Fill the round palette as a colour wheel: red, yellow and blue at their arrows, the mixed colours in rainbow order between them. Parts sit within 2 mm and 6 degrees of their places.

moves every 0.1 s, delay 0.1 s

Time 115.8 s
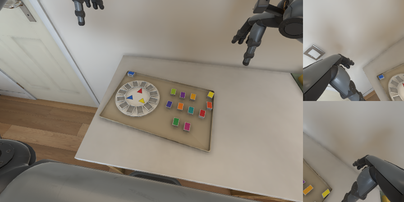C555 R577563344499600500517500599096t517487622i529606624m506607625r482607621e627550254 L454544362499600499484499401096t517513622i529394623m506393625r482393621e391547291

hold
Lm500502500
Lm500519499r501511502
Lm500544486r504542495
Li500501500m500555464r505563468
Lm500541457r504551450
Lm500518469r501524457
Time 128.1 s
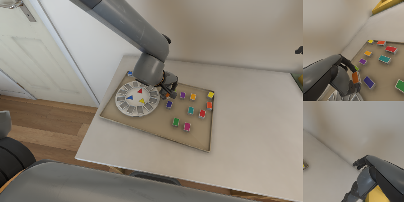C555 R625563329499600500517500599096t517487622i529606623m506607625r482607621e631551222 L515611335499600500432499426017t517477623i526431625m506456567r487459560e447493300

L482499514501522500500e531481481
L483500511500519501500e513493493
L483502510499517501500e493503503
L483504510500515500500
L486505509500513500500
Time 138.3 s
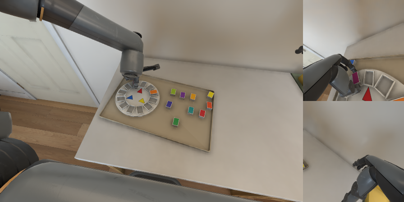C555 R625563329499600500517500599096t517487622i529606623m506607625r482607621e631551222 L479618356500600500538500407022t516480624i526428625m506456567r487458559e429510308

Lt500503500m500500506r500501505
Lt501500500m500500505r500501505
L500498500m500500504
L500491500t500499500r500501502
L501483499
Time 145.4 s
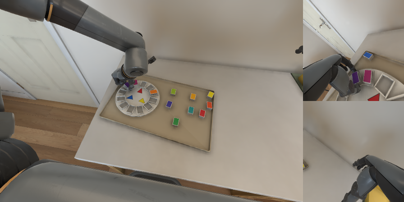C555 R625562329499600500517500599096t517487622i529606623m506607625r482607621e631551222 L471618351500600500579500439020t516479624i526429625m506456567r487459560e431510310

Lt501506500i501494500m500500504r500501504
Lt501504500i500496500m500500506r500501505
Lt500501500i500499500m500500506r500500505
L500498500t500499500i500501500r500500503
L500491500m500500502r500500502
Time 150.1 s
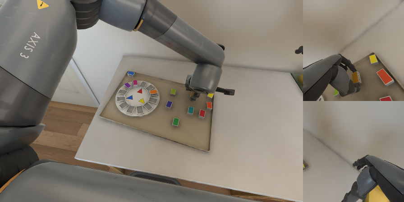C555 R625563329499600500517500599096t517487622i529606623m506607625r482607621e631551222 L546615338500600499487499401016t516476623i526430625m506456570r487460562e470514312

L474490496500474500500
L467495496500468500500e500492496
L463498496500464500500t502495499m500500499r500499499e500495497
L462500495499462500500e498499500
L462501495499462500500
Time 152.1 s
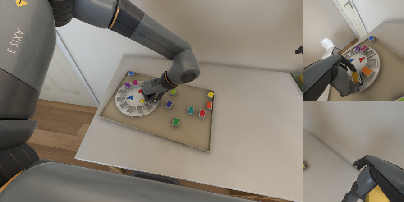C555 R625563329499600500517500599096t517487622i529606623m506607625r482607621e631551222 L502616331500600500599500486017t517476623i526431625m506456567r487458560e458517315

L500505500
L500505500
L500505500t500496499i499504499
Lt500499500i500501500
L500502500t500501500i500499500
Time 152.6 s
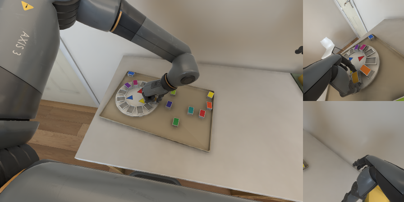C555 R625563329499600500517500599096t517487622i529606623m506607625r482607621e631551222 L502618331500600500599500487017t516477623i526431625m506456567r487458560e459518316

Li500499500
Lt500502500i500498500
Lt500503500i500497500
Lt501505500i501495500
hold
Lm500500501r500500501
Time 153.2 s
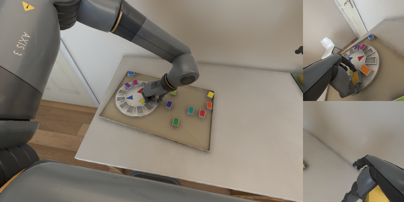C555 R625563329499600500517500599096t517487622i529606623m506607625r482607621e631551222 L502618331500600500599500486024t517481623i526426625m506456567r487458560e459518316

Lt500501500m500500504r500501503
L500498500m500500505r500501505
L500491500i500501500m500500505r500501505
L501483498t500497500i500502500m500500504r500501504e498488495
L506483492t500495500i500505500
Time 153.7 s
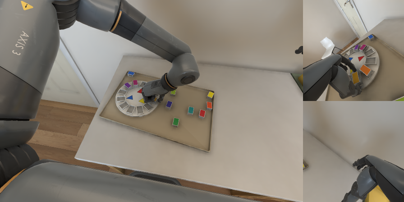C555 R625563329499600500517500599096t517487622i529606623m506607625r482607621e631551222 L502616331500600500599500486026t517483623i526425625m506456573r487459565e458516315

L514488483500499500500
L525493471t500499500i500502500
L533497461500498500500t500497499i500503499m500500499r500500499
L537502457t500499500i500502500m500500501r500499500
L536505458499498500500m500500501
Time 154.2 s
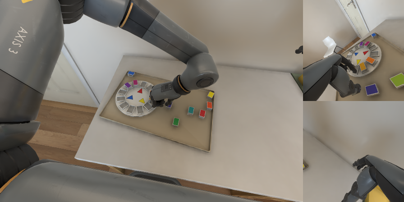C555 R625563329499600500517500599096t517487622i529606623m506607625r482607621e631551222 L514611317500600500599500489018t517477623i526430624m506456574r487460566e470516312

L527506467499498500500t500497500i500504500m500500498r500500498
L518507478t500499500i500500501m500499500r500501500
L509505489t500498500i500502500m500500499
Lt499501500i500498500m500500501
hold
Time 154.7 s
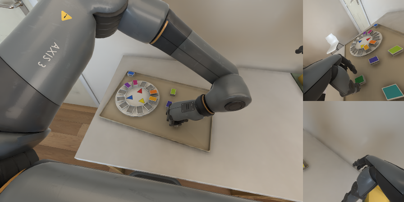C555 R625563329499600500517500599096t517487622i529606623m506607625r482607621e630551222 L525614304500600500600500491015t517476623i525432625m506456574r487460566e480520310

Lt500501500r500499501
hold
L500504500500499500500
L500509501
L499511501500499501500e505504499
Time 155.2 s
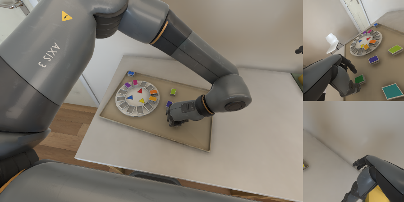C555 R625563329499600500517500599096t517487622i529606623m506607625r482607621e631551222 L525615304500600499600500491017t517477623i526431625m506456574r487459567e480521311

L499511501
L500509500500500500500
L500506500
L500503500
hold
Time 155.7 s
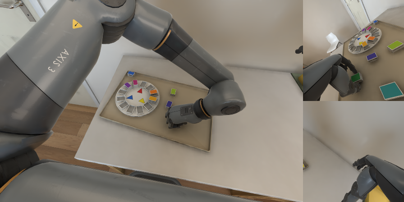C555 R625563329499600500517500599096t517487622i529606623m506607625r482607621e630551222 L525619305499600499600501492017t517477623i526431625m506456574r487459567e482523310

hold
Lt500498500i500502500
Lt500496500i500505500
hold
Lt500496500i500505500
Li500505500
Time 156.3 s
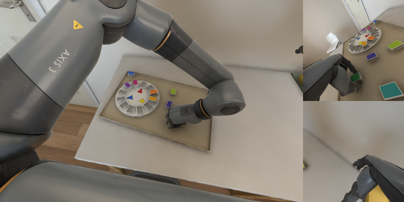C555 R625563329499600500517500599096t517487622i529606623m506607625r482607621e631551222 L525620304499600499600501492011t517473623i525435625m506456574r487459567e482523310

Lt500497500i500505500
Lt500499500i500502499r500500499
Lt501496499i500504498m500500498r500500497
L500499500m500500497
L500493500t501494499i500505499m500500497r500500497
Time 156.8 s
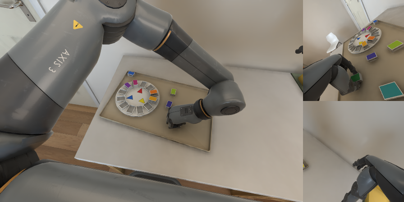C555 R625563329499600500517500599096t517487622i529606623m506607625r482607621e631551222 L525619304499600499600501492009t517472623i525438624m506456573r487459565e482523310

L498485500m500500497r500500497
L492481502t500495499m500500497r500500497
L484480505m500500497r500500497
L472486509500501500500
L462492513
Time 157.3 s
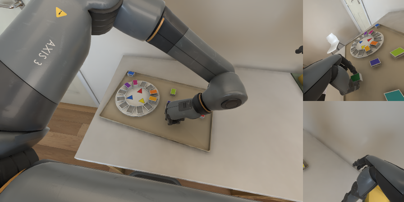C555 R625563329499600500517500599096t517487622i529606623m506607625r482607621e630551222 L520611306500600499600500492008t516471623i525438625m506456569r487459561e473516311

L455497515500501500500
L453499515500501500500
L452500515500501500500e460488499
L453500516500502501500
L455501515
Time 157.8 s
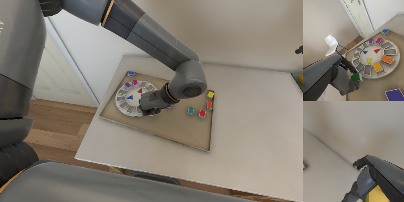C555 R625563329499600500517500599096t517487622i529606623m506607625r482607621e631551222 L495610314501600499599499489008t516471623i525438625m506456568r487459560e450509312

L459503514
L469504510500501500500
L479505507
L489507504
L497509501
